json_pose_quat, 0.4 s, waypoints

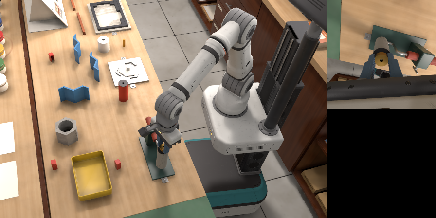R 440 339 153, 0 0 -100, 48 -88 0, 25. Camera 631 1062 1256, -15 -62 -77, -99 15 7
{"arm": {"position": [0.440, 0.339, 0.153], "rotation": [0.000, -0.969, -0.248, -0.001], "gripper": 0.025}}

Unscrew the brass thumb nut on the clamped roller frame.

{"arm": {"position": [0.440, 0.339, 0.156], "rotation": [0.000, -0.968, -0.250, -0.001], "gripper": 0.040}}
